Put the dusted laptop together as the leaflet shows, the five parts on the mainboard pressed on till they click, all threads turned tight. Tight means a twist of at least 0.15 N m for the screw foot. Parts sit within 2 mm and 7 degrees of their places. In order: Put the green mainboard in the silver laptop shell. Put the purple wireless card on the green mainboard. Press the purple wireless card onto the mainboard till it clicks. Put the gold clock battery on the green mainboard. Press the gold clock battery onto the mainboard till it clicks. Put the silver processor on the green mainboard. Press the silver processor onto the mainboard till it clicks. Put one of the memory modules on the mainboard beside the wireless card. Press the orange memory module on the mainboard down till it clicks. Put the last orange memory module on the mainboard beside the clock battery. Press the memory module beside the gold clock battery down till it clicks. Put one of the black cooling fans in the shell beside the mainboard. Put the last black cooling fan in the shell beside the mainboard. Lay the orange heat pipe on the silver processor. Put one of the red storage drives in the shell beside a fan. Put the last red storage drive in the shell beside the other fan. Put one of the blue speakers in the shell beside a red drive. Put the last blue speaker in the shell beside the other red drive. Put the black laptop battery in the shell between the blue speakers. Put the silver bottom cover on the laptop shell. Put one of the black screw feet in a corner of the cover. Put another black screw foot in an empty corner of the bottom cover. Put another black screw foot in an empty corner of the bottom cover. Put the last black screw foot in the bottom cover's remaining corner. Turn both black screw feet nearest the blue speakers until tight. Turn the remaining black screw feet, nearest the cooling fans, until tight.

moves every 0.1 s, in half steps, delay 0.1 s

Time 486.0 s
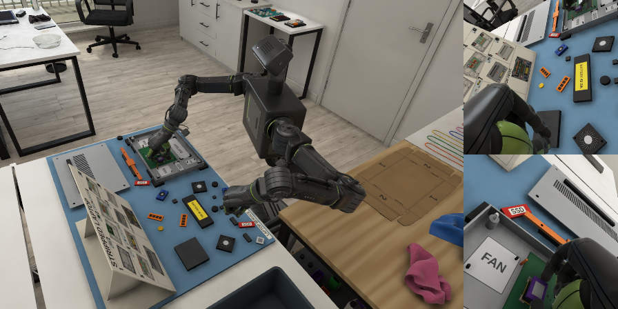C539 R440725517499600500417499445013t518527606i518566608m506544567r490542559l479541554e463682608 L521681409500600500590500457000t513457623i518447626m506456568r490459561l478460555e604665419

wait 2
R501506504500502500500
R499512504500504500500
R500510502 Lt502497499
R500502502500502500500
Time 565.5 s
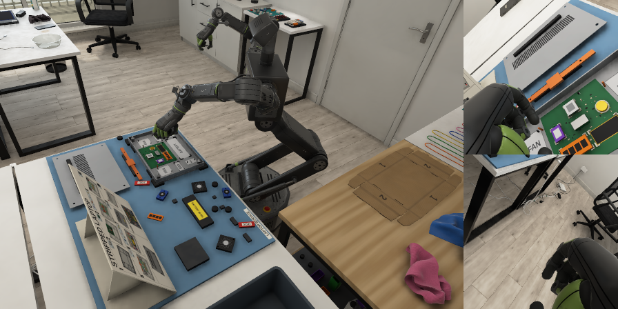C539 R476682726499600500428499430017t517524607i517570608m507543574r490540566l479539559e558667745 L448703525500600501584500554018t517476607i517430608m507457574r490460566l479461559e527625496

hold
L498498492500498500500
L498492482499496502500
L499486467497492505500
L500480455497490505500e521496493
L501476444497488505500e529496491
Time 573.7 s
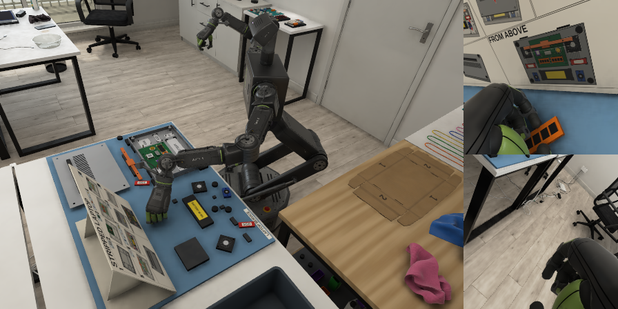C539 R476681726499600500428500430017t517524607i517570608m507543574r490540566l479539559e558666745 L450733442500600501524499597011t517472607i518436608m507457574r490460566l479461559e531676481

Lt501497499i501504499
L498492500m500500497r500500497
L498480500m500500497r500500497l501499498
L498466500t500497499i500504498m500500497r500500497l501499498
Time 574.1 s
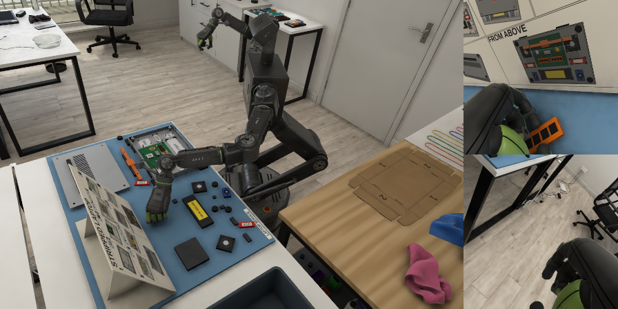C539 R476681726499600500428500430017t517524607i517570608m507543574r490540566l479539559e558666745 L450733442500600501524499597010t518472606i518437608m507456571r490460563l479461557e531676481

L500456500m500500497r500500497l500499498
L500450500m500500497l500500498e503478497
L500448502e506480499
L498446517500504500500m500499498r500499499l500499499
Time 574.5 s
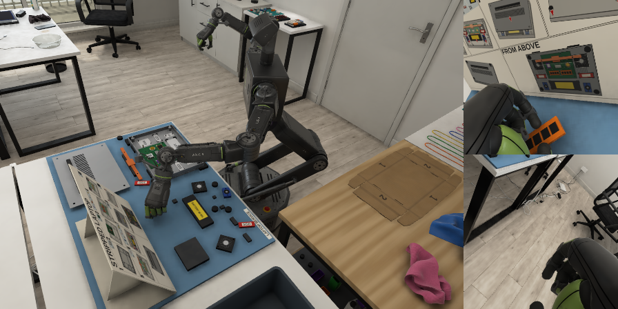C539 R476682726499600500428500430017t517524607i517570608m507543574r490540566l479539559e558667745 L449723442500600501524499597010t518471607i518437608m507456566r490460560l479460554e532672481

L495448542500510500500
L490462578500518500500
L485480610500524500500t499498498r499499499
L483494629500528498500
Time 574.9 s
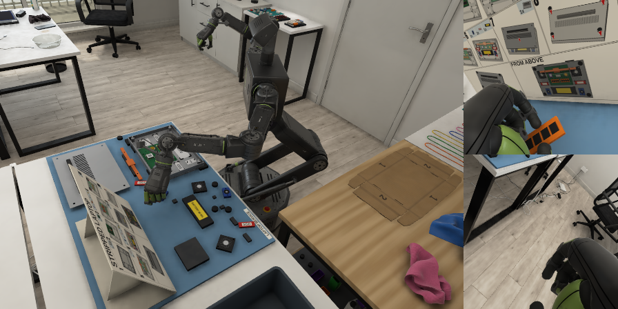C539 R476681726499600500428500430017t517524607i517570608m507543574r490540566l479539559e558667745 L448714454500600500534500594010t518471607i518436608m507455565r490459559l478459553e534671480

L484500635500528498500
L483502638502530500500e484498504
L481500638502530500500
L482500636502530500500
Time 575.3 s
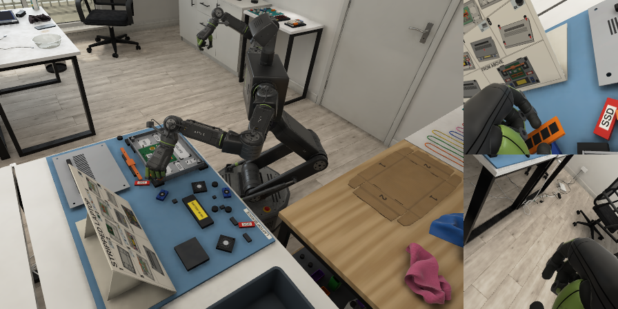C539 R476681726499600500428500430017t517524607i517570608m507543574r490540566l479539559e558667745 L445713480500600500551500586010t518471606i518436608m507455565r490458558l478459553e533671481

L482502636502530500500
L482500636502530500500
L482500636502530500500e440504526
L484502633502530500500e437502531
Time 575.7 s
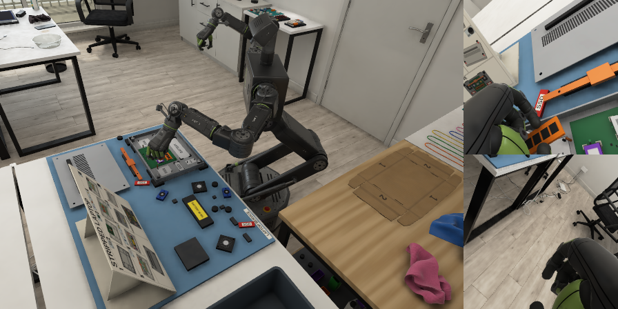C539 R476682726499600500428500430017t517524607i517570608m507543574r490540566l479539559e558667745 L442713509500600500569500573010t518471606i518436608m507455565r490458558l478459553e524672484

L486508624500528500500e436502535
L487532595500520500500
L492554561502514500500
L497558530502508500500
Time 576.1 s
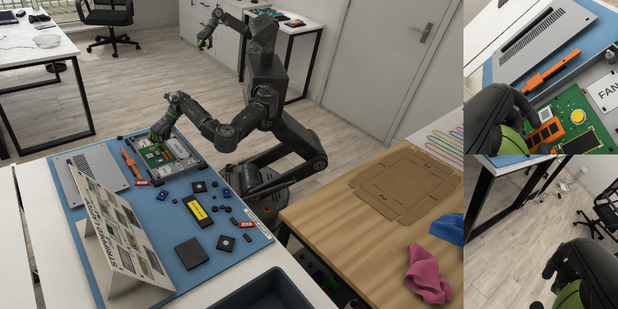C539 R476682727499600500428500430017t517524607i517570608m507543574r490540566l479539559e558667745 L439716535500600499582500558010t518471606i518436608m507455565r490458558l478459553e511674491

L500548510
L500526500
hold
hold
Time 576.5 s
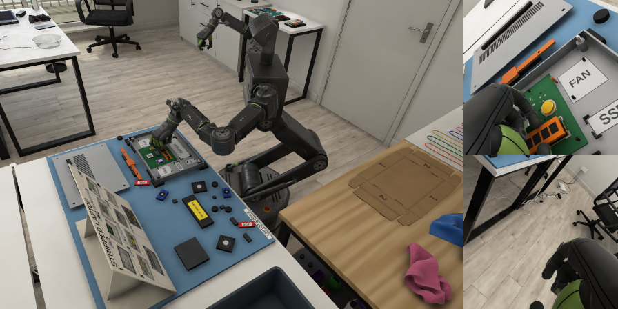C539 R476682726499600500428500430017t517524607i517570608m507543574r490540566l479539559e558667745 L439726540501600500584499555010t518471606i518436608m507455565r490458558l478459553e509678493

hold
hold
hold
L500500498
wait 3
L501504496500502502500
L501510496500504502500
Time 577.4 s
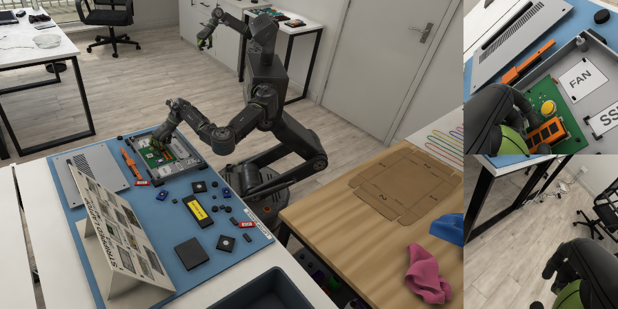C539 R476682726499600500428499430017t517524607i517570608m507543574r490540566l479539559e558667745 L439727540500600500584500555010t518471606i518436608m507455565r490458558l478459553e509678493

hold
hold
hold
L500502498
L498506499
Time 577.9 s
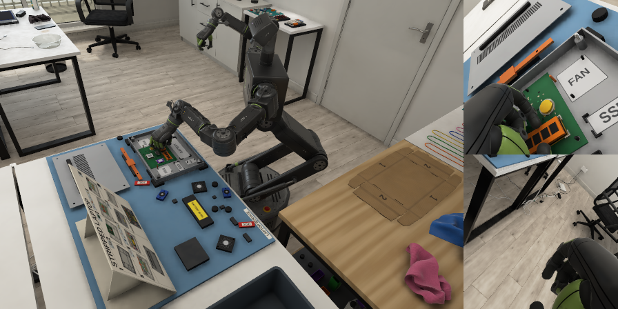C539 R476682726499600500428499430017t517524607i517570608m507543574r490540566l479539559e558667745 L439728539500600500585500553010t518471606i518436608m507455565r490458558l478459553e510679492

L500508498
L500508500
hold
hold
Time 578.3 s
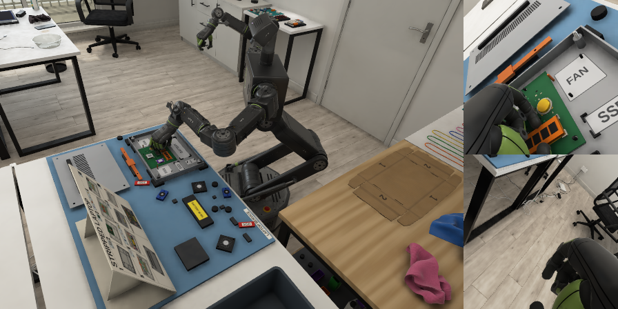C539 R476682726499600500428499430017t517524607i517570608m507543574r490540566l479539559e558667745 L439729539499600500585500553010t518471606i518436608m507455565r490458558l478459553e510680493

L500502498500500498500
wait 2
Lt499499499
Lt499500500i500501500
Lt500501500i500499500
Lt500503500i500497500
hold
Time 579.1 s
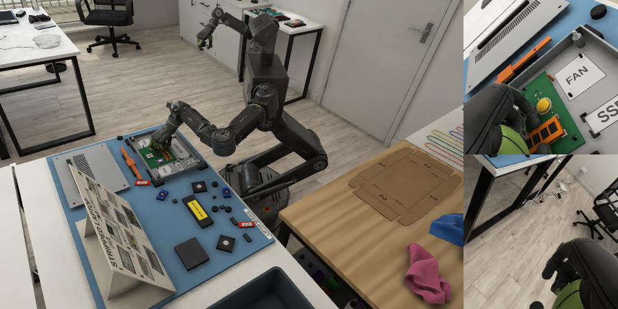C539 R476682726499600500428499430017t517524607i517570608m507543574r490540566l479539559e558667745 L439729539500600500585500553011t517471606i518436608m507455565r490458558l478459553e509680493

hold
L501498498t500499500m500501502r500500502l500500501
L502490500t500499500
L500484500m500501503l500500502
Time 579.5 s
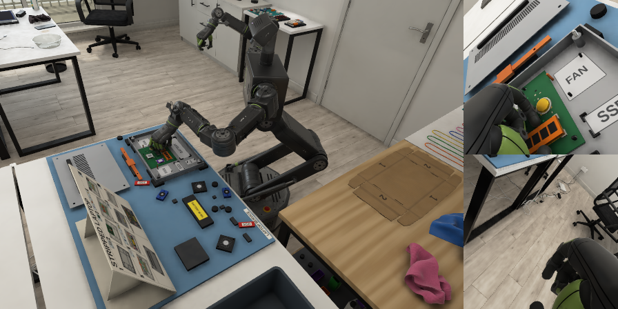C539 R476682726499600500428499430017t517524607i517570608m507543574r490540566l479539559e558667745 L439730539500600500585500553014t517474606i518433608m507456565r490458559l478459553e510680493

L500488498m500500505r500500502
L500494498m500500506l501502503
Lr500500502l501502503
Lm500500503r500500502
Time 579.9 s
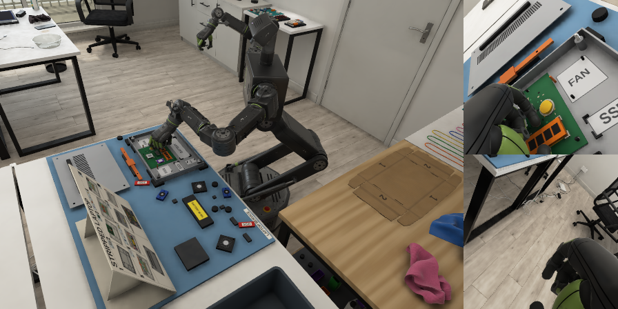C539 R476682726499600500428499430017t517524607i517570608m507543574r490540566l479539559e558667745 L439728539500600500585500553013t517473606i518433608m507457571r490458561l478459555e509679493

Lt500495500i500505500r500501504l500501503
hold
Li500505500
Li501505500
